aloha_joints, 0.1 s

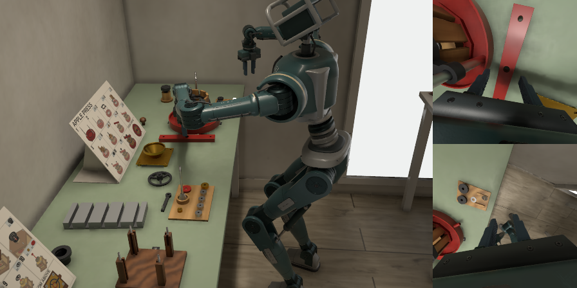R joints 105 73 -100 105 -85 94 68, 422 -378 170, 0 -1 -100, -59 -81 1, 34. L joints 82 36 -90 90 -95 74 -102, 519 123 66, 9 -19 -98, -40 89 -21, 63. Torso joints 338. Base. Camera -395 1560 973, 40 -76 -51, -89 -45 -4
[1.426, 0.623, -1.565, 1.569, -1.650, 1.284, -1.781, 0.57, 1.833, 1.270, -1.741, 1.837, -1.482, 1.632, 1.189, 0.31, 0.338, 0.000, 0.000, 0.000]

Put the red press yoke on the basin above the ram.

[1.394, 0.606, -1.577, 1.540, -1.666, 1.259, -1.792, 0.57, 1.833, 1.270, -1.741, 1.836, -1.482, 1.632, 1.188, 0.31, 0.338, 0.000, 0.000, 0.000]
